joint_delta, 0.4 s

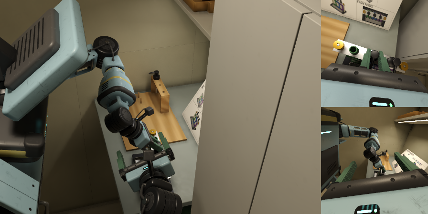R joints 50 36 -16 121 -62 66 -55, 368 -92 410, -8 99 -7, 94 10 34, 110. L joints 104 38 -111 128 -144 84 108, 461 162 165, 66 10 -74, 15 -99 0, 21. Torso joints 495. Base. Camera 282 -795 1081, 15 78 -60, 98 -17 2

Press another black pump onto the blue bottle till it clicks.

R507498498495499501501500 L483499488485485484502479 T499 B500500500
